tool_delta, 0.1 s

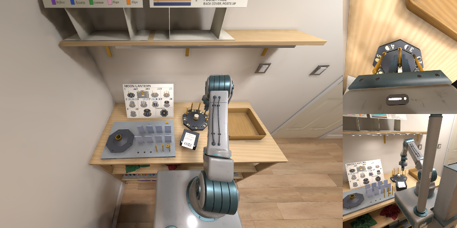R 297 701 672, 0 100 -1, 53 0 -85, 9. Base. Head -1 49. Camera 811, 0 75 66, 100 0 0

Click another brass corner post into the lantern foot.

R500500505500500500491 B500500500 E500500
